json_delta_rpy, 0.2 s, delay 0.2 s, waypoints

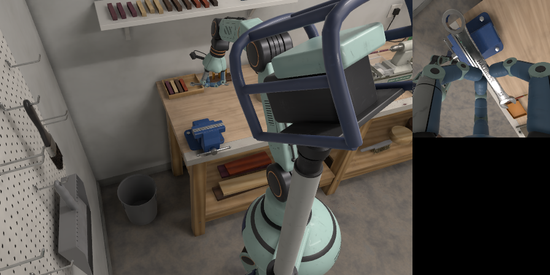R 428 -344 1119, 15 12 -98, -26 -95 -15, 8, tips 0 -7 132, 17 10 132, -7 4 131. Camera -23 635 1935, 29 -63 -72, -90 -44 1

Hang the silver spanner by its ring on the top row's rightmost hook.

{"arm": {"position": {"x": 36.2, "y": 66.6, "z": 68.7}, "rotation": {"roll": 3.7, "pitch": -4.4, "yaw": -0.2}, "grip": 0.00, "thumb": {"thumb_x": 0.0, "thumb_y": 2.2, "thumb_z": -1.3}, "index": {"index_x": -4.4, "index_y": -3.1, "index_z": -2.6}, "middle": {"middle_x": 3.2, "middle_y": -1.2, "middle_z": -2.2}}}
